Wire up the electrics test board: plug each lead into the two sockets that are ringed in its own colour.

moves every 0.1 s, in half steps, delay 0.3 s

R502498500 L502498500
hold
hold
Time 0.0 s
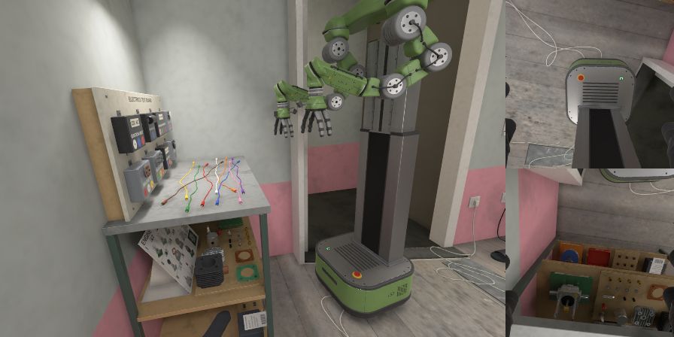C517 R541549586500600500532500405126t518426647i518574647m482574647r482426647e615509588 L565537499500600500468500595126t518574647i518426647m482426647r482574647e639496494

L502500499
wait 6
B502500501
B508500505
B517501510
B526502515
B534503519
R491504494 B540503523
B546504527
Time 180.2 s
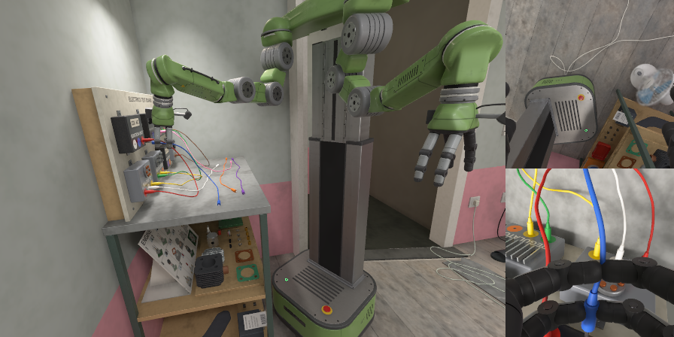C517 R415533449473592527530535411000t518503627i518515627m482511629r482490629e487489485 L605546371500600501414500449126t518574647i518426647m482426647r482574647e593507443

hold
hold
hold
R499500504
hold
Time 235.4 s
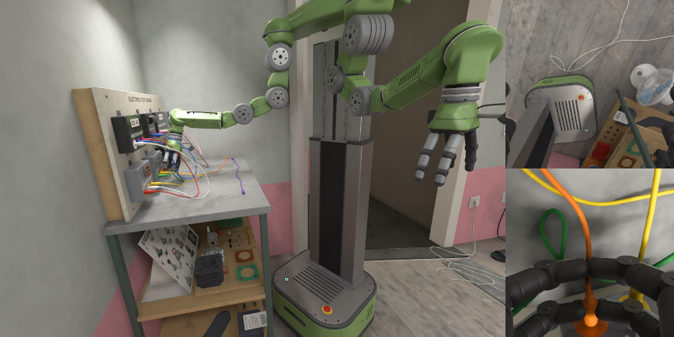C517 R398572501482593470514472405000t518493631i518505632m482511631r482490630e486513526 L605546371500600501414500449126t518574647i518426647m482426647r482574647e593507443

hold
R490494499t500518486i500474477m500475481r500525481
R500498500t500506493i500489489m500487491r500512491
R502498500t500492498i500508497m500504498r500496498
Rt500487499i500515499m500510500r500490500
Rt500487501i500517501m500511501r500489501
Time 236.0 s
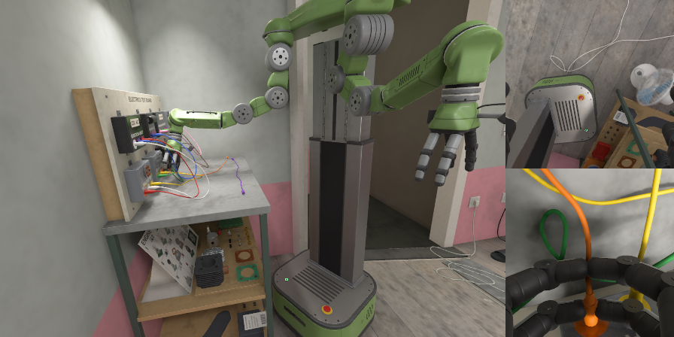C517 R398572501481593469514472405000t518492631i518505632m482511631r482489630e487514526 L605546371500600500414500449126t518574647i518426647m482426647r482574647e593507443

R503496503
R513488507t500498501i500507501m500503501r500497501
R524478510t500501500
R540474512500504498500i500500501m500499500r500501500
R557478512501510496500i500498500
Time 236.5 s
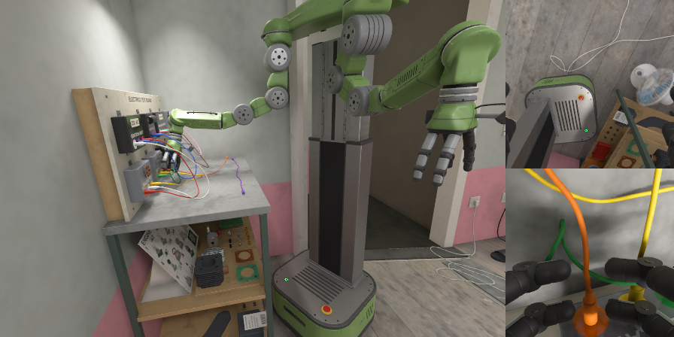C517 R398572502480593469514471405027t518478630i518521630m482521631r482479630e489514526 L604546371500600501414500449126t518574647i518426647m482426647r482574647e593507443

R574484511499518496500
R587488508500526494500
R593488507502530490500
R592482511502532490500
R564452523501532490500
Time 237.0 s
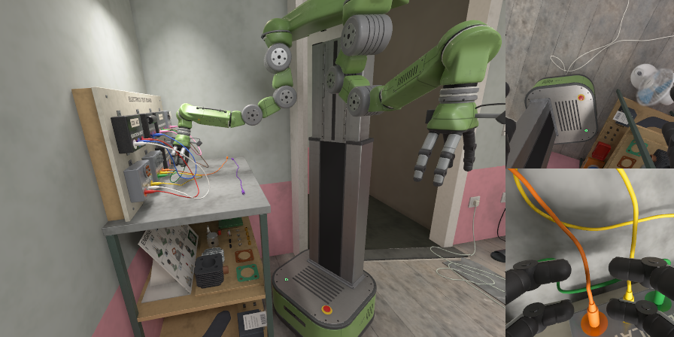C517 R415566505479594472500471404026t518479630i518521631m482521631r482479631e505516527 L604546371500600500414500449126t518574647i518426647m482426647r482574647e593507443

R532420535501534488500
R506402543501534488500e483464504
R491396549502532490500e462472505
R492396556502532490500e457472506
R500406566502534490500e462470511
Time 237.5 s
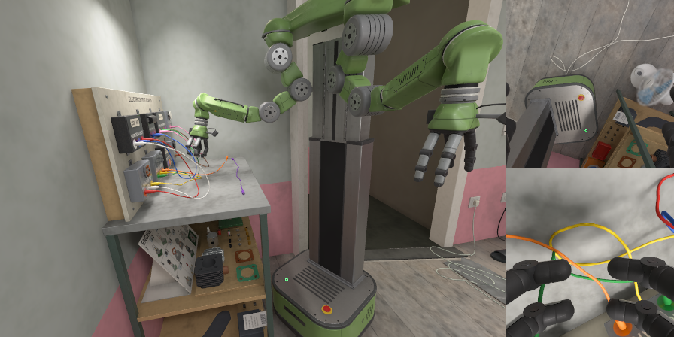C517 R430553511479596479472474408026t518479630i518521631m482521631r482479631e516511528 L605546371500600501414500449126t518574647i518426647m482426647r482574647e593507443

R512446592502536490500
R522492617502536490500
R530522625501534490500
R532534624502532490500
R534540618502532490500
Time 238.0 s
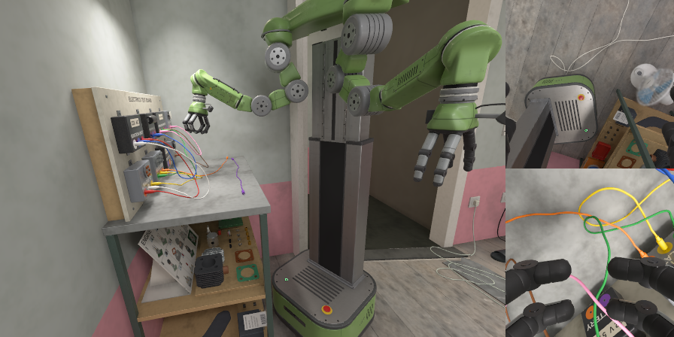C517 R430533530482597487442479421026t518479630i518521631m482521631r482479630e511505531 L604546371500600501414500449126t518574647i518426647m482426647r482574647e593506443

R535540614502534490500
R537538606504532491500
R538538603504532491500
R534538600504532491500
R531538599504532493500
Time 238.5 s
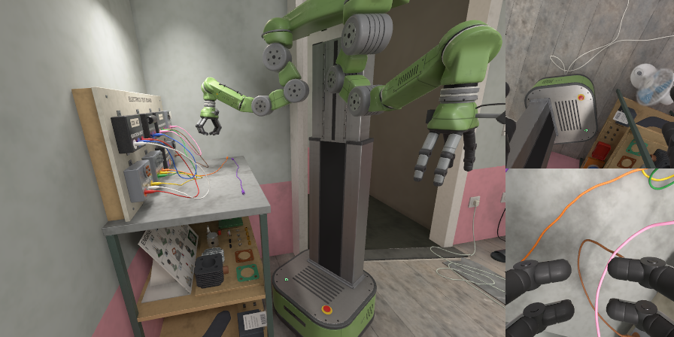C517 R439542563488599492419485443026t518479630i518521631m482521631r482479630e512507538 L605546372500600501414500449126t518574647i518426647m482426647r482574647e593506443

R522542599504532493500
R516550599504534491500
R513566586504532491500
R513578571504530493500
R512578557503524495500
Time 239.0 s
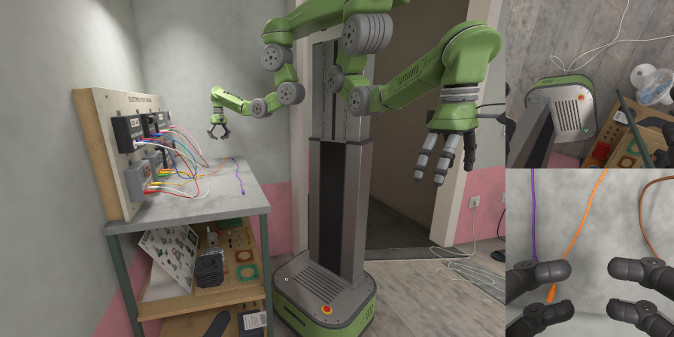C517 R447555592495600497404494472026t518479630i518521631m482521631r482479630e508510547 L605546372500600501414500449126t518574647i518426647m482426647r482574647e593506443

R512568549503518497500
R509556537502512499500
R507544529502508499500
R504524517
hold
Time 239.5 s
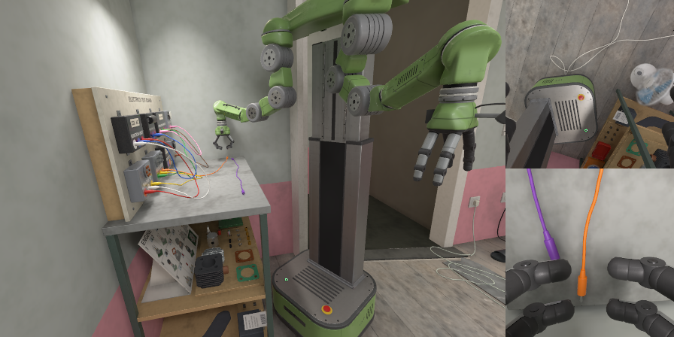C517 R450574607500600498400500492026t518479630i518521631m482521631r482479630e505515554 L604545372500600500414500449126t518574647i518426647m482426647r482574647e593506443

Re503524497
Re503524497
hold
hold
R499514498502504500500
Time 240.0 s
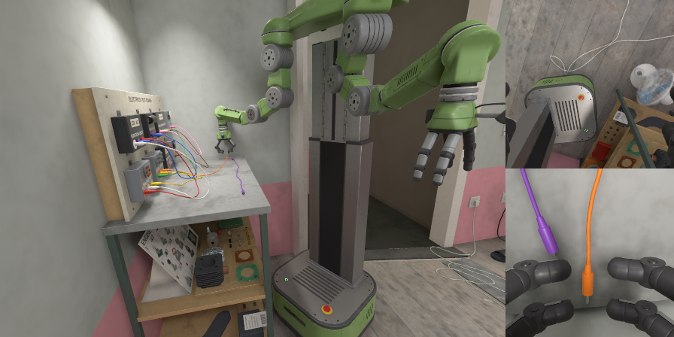C517 R451577610500600499400500494026t518479630i518521631m482521631r482479630e504518555 L604545372500600500414500449126t518574647i518426647m482426647r482574647e593506443

R497532495502508500500
R497536495
R499532498500504502500
R500524498
R500516498
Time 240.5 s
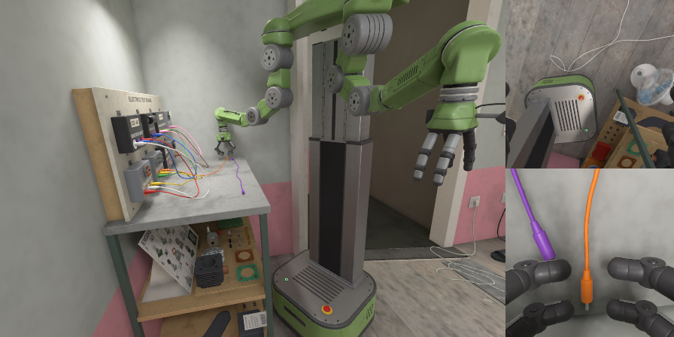C517 R450583609500600500400500497026t518479630i518521631m482521631r482479630e504520555 L605545372500600500414500449126t518574647i518426647m482426647r482574647e593506443

R500510500
R496504499
R490504499502500500500
R485506500
R484508500t500500501
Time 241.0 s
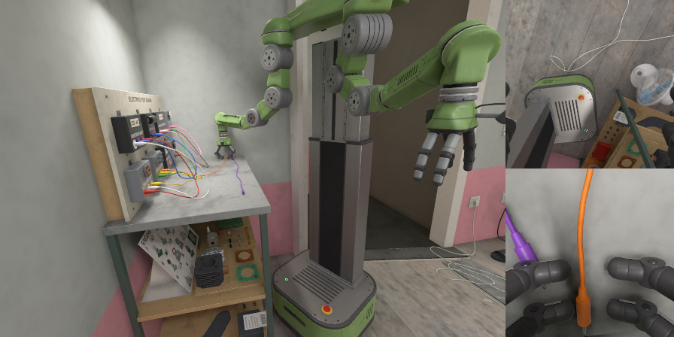C517 R449587609500600500400500499026t518479630i518521631m482521631r482479630e504521555 L605545372500600500414500449126t518574647i518426647m482426647r482574647e593506443

R486508498
R492504500
hold
hold
hold
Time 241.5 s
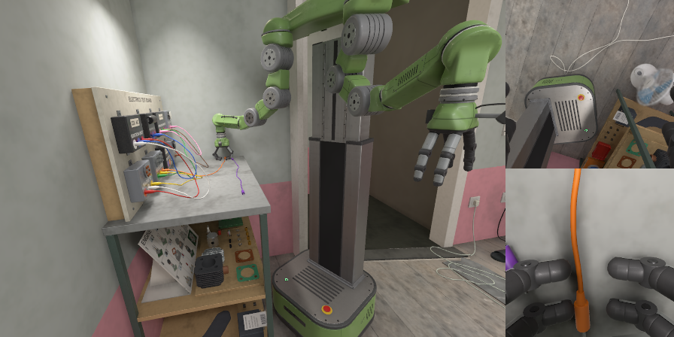C517 R445588609500600501400500499025t518479631i518521630m482520631r482479630e501520556 L604545372500600500414500449126t518574647i518426647m482426647r482574647e593506443

hold
R502500500500490500500t500503500i500497500m500497500r500503500
R503502503500482500500t500505500i500495500m500495500r500505500
R503502503500488500500m500495500
R504500501500496500500t500503500i500495500m500495500r500505500
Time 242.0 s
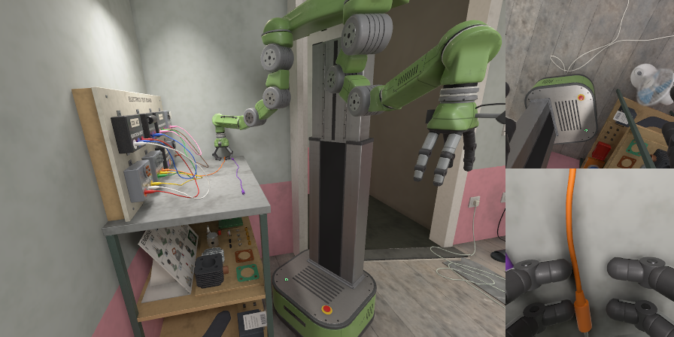C517 R445588609500600500400500497025t518480631i518521630m482520631r482480630e501520556 L605545372500600500414500449126t518574647i518426647m482426647r482574647e593506443

Rt500502500i500495500m500495500r500505500
Rt500502500i500495500m500495500r500505500
Rt500503500i500495500m500495500r500505500
Rt500504500i500495500m500501500r500499500
Rt500504500i500495500m500501500r500499500
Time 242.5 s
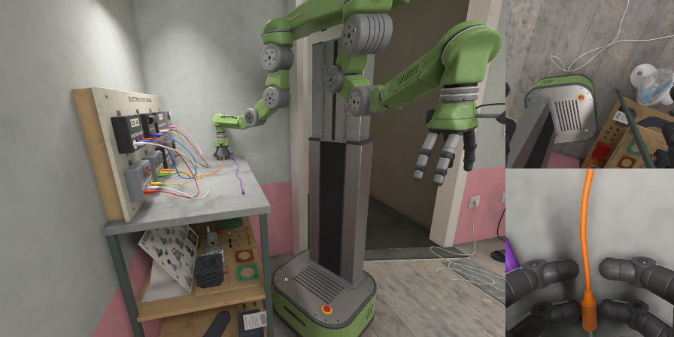C517 R446589609500600500401500490011t518486630i518512630m482513631r482487630e502520556 L605545372500600500414500449126t518574647i518426647m482426647r482574647e593506443

Rt500504500i500495500
Rt500504500i500495500
Rt500504500i500495500
Rt500504500i500494500
Rt500504497i500493496m500494497r500506497
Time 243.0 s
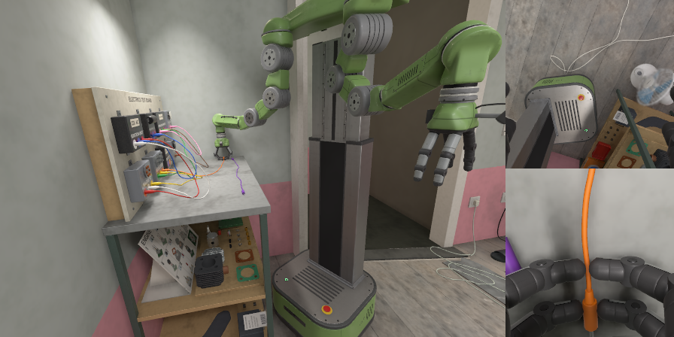C517 R446588609500600500401500490001t518491631i518507631m482513631r482487631e502520556 L605545372500600500414500449126t518574647i518426647m482426647r482574647e593506443

Rt500511491i500482487m500482489r500518489
Rt500518485i500474477m500474481r500526481
Rt500519485i500472476m500473480r500527480
Ri500473477m500474481
hold
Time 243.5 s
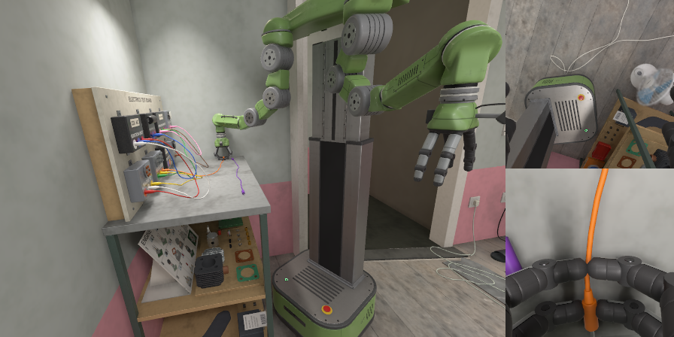C517 R446589609500600500401500490000t518492630i518506631m482510629r482489629e502520556 L605546372500600500414500449126t518574647i518426647m482426647r482574647e593506443

hold
R500496500
R500488500
R502476500
R502466499500498500500
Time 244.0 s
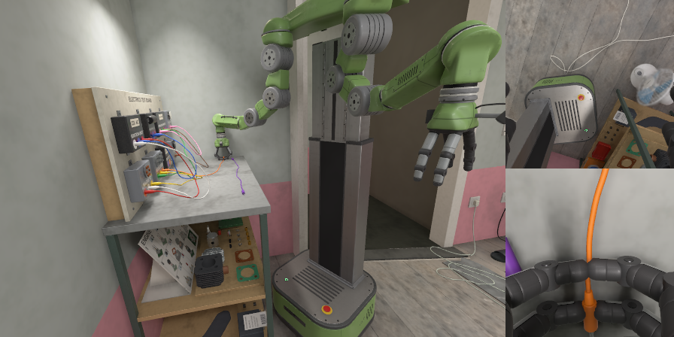C517 R446588609500600500401500490000t518493630i518505630m482510629r482489629e502520556 L604545372500600500414500449126t518574647i518426647m482426647r482574647e593506443

R503450488502490500500
R503438474501480502500
R501434447503466505500
R500440419505454505500
R500462397505448505500
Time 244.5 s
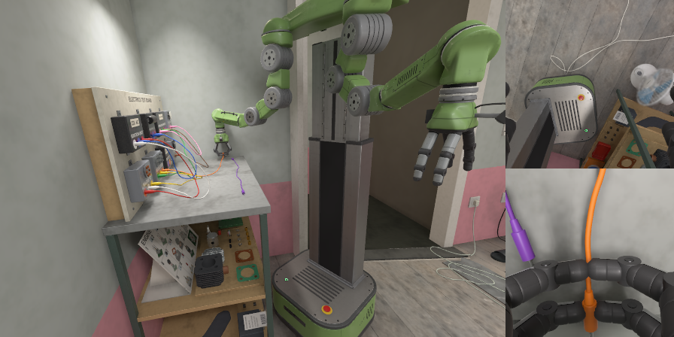C517 R446578607499600501402499482000t518493630i518505630m482510629r482489629e503518553 L604545372500600500414500449126t518574647i518426647m482426647r482574647e593506443

R499484384504446507500
R498498378504442507500
R498504378504442507500
R496506379502444507500
R491510380503442505500
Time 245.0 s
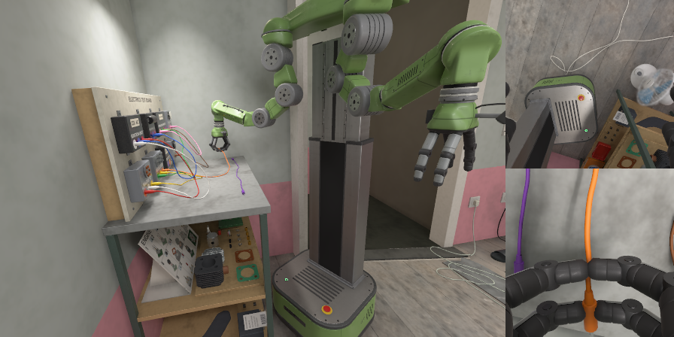C517 R445569576490599505424496435000t518493630i518505630m482510629r482489629e516522537 L605546371500600500414500449126t518574647i518426647m482426647r482574647e593506443

R475516388504442507500
R453522401504442507500
R425520431504442507500
R401514460502442507500
R389510484502446507500
